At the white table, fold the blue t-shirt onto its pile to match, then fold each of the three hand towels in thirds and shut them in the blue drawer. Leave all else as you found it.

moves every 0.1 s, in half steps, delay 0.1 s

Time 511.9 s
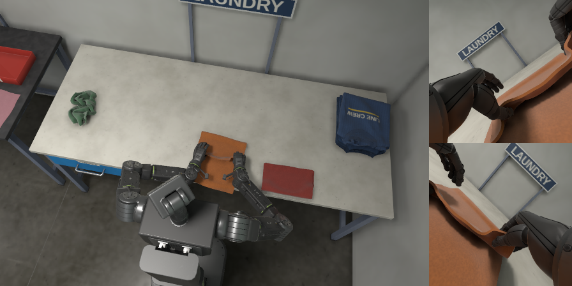C563 R534905435501587550501450587000t515533606i519547607m504544607r489538603l477540592e575866332 L494904446530572562481569430043t513489605i518433605m503432605r490432602l477431591e405862396

L484500505t500494500i500503500r500506500l500506500
L481500506t500498500i500502500m500502500r500502500l500503500
L485502504t500497500i500502500m500502500r500506500l500505500
L490504500t500491498i500506499m500504499r500505500l500504500
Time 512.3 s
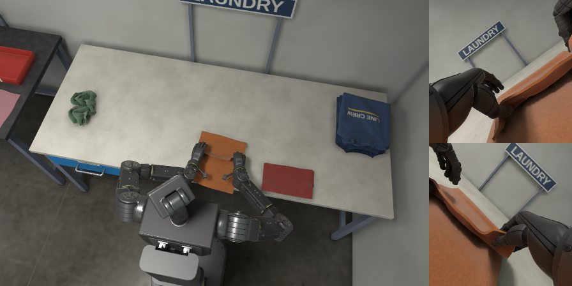C563 R534905435501587550501450587000t515533606i519547607m504544607r489538603l477540592e575866332 L491905447530572562481569430038t513485605i517435605m503434605r490436602l477435591e403862396

L492504497t500497500i500504500m500505500r500503500l500502500e500496503
L495504494t500495500i500503500m500502500r500503500l500503500
Lt499501501m500501501l500502500
L498502493t499497500i500504500m500505500r500504500l500504500
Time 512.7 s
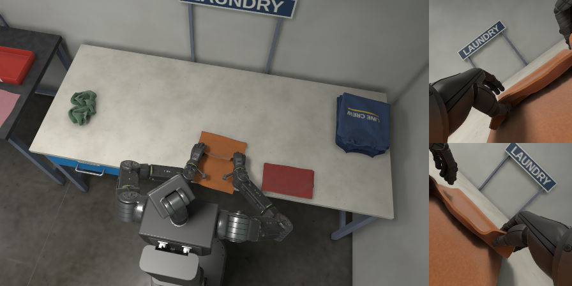C563 R534905435501587550501450587000t515533606i519547607m504544607r489538603l477540592e575866332 L490906446530572562481569430028t513480604i517440605m503439605r490441602l477439591e403861396

L498502493
L498502493t500495500i500504500m500506499r500504500l500504500
L498502493i500504500m500505500
L498502493t500497499i500501500m500501500r500504500l500504500
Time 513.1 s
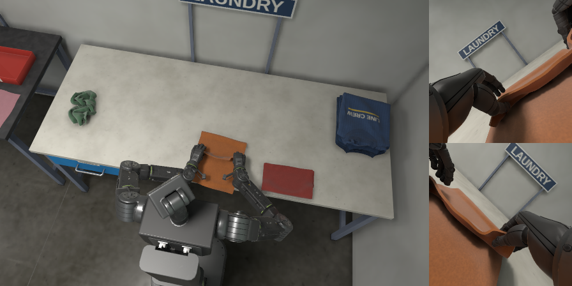C563 R534905435501587550501450587000t515533606i519547607m504544607r489538603l477540592e575866332 L490906445530572562481569430019t513476604i517444605m503445605r490445602l477443592e403862396

L498502493t500499500i500501500m500501500l500502500
L498502493t500496500i500504500m500505500r500505500l500505500
L497504490t500497500m500505500r500506500
L497504490t500496500i500504500m500505500r500506500l500505500
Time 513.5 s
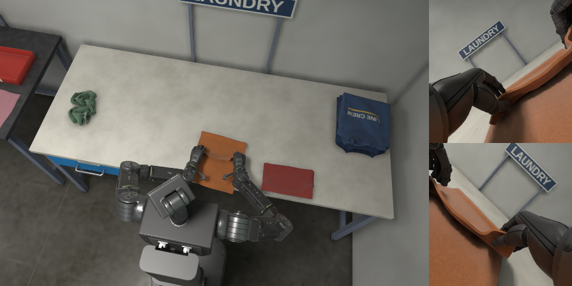C563 R534905435501587550501450587000t515533606i519547607m504544607r489538603l477540592e575866332 L490907445530572562481569430012t513473604i517447605m503448605r490450602l477448592e402862395

L496504492t500496500i500505500m500505500r500506500l500505500
Lm500505500r500506500l500505500
Lt500496500i500505500m500505500r500506500l500505500
L498498499t500496500i500505500m500505500r500505499l500505500
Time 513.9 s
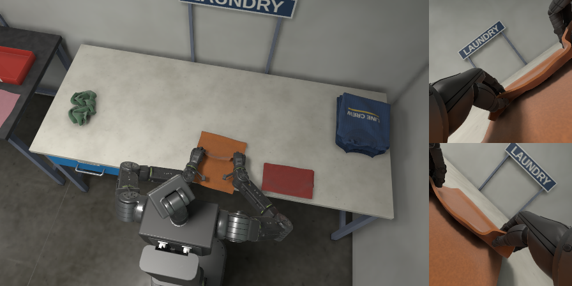C563 R534905435501587550501450587000t515533606i519547607m504544607r489538603l477540592e575866332 L490907444530572562481569430003t513469604i517452605m503455605r489458603l477454592e402863395

L499490502496502505500t500495500i500506500m500506500l500505500
L498480506493504510500t500494500i500507499m500506500
L497474510489506512500i500508498m500505499r500501500
L497472510488506513500t501488496m501505497
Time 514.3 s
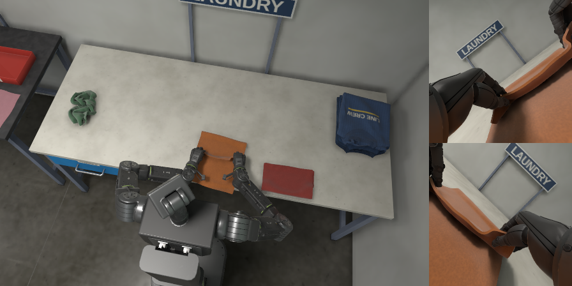C563 R534905435501587550501450587000t515533606i519547607m504544607r489538603l477540592e575866332 L490906444529574560478566428000t513470606i518456606m503458607r489461602l476459592e402862395

L498478506t502478492i499511496m501508496
L499486502495502506500t503470487i498515494m501510495
L498494499
hold
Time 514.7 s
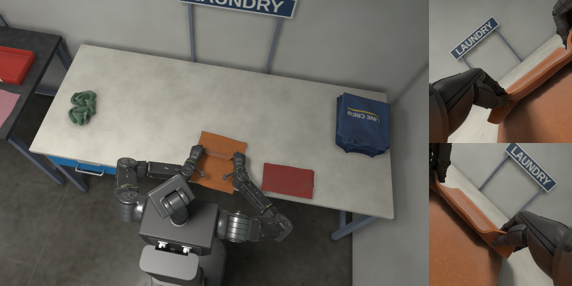C563 R534905435501587550501450587000t515533606i519547607m504544607r489538603l477540592e575866332 L489903445526578556474562426000t512469606i518458605m503459607r489462602l477460592e400858398

hold
R501488508500502500500 L500490513495502504500
R504476518497504500500 L503482530490504507500
R505468526497506500500 L507474545486506512500e506458532
